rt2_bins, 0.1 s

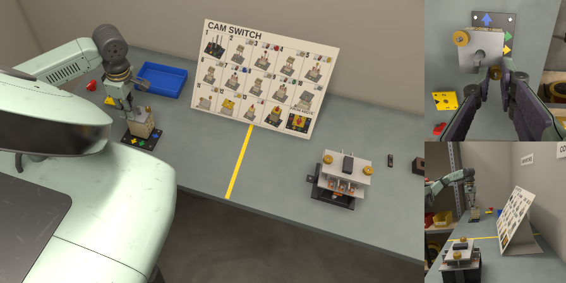R 542 133 127, 0 0 -100, -100 -5 0, 14. Base. Camera -18 -299 885, 57 17 -80, 32 -95 2

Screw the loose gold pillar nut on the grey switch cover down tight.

0 128 128 128 128 128 124 193 128 128 128
